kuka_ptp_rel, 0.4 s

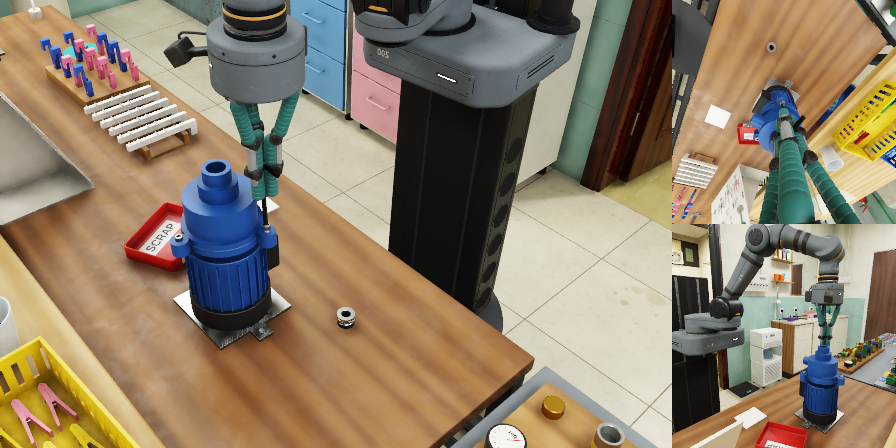R joints -9 -7 27 84 -24 82 -165, 594 135 227, 1 -1 -100, 37 93 0, 4. Torso joints 752. Base. Camera 1048 639 732, -58 -50 -64, -66 75 1

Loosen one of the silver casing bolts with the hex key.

PTP_REL {A1 -5.52, A2 8.08, A3 -1.01, A4 -0.16, A5 0.00, A6 1.36, A7 20.56}
GRIP(0.0)
